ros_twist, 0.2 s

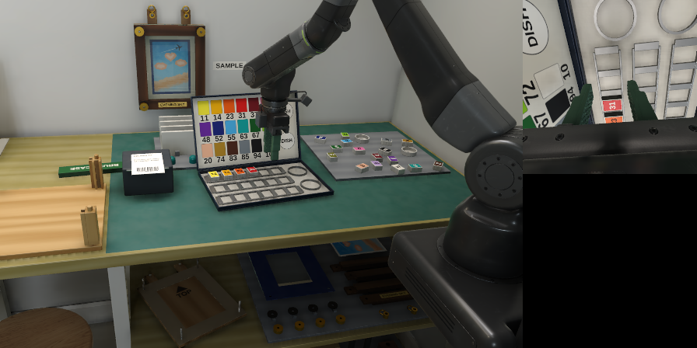R 604 256 869, 0 0 -100, -100 -10 0, 43. Base. Camera -512 598 1382, 86 -25 -45, -25 -97 5

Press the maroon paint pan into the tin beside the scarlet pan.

twist: {linear: {x: 0.022, y: -0.266, z: 0.007}, angular: {x: 0.00, y: 0.00, z: -0.03}}
gripper: {position: 0.043}
cmd_vel: {linear: {x: 0.000, y: 0.000}, angular: {z: 0.00}}
